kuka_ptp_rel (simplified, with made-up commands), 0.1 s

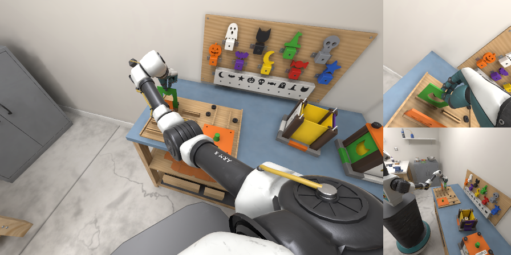R joints 58 -6 50 -33 -77 48, 702 -247 164, 5 -3 -100, 71 -70 6, 0, tips 15 39 124, 24 51 125, 5 51 124, -10 40 59, -20 38 55. Torso joints 346. Base. Head -29 49. Camera 80 -40 641, 55 -31 -78, -48 -88 2

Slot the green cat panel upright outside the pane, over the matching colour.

PTP_REL {A1 0.67, A2 -0.01, A3 -0.11, A4 0.06, A5 -0.77, A6 -0.42}
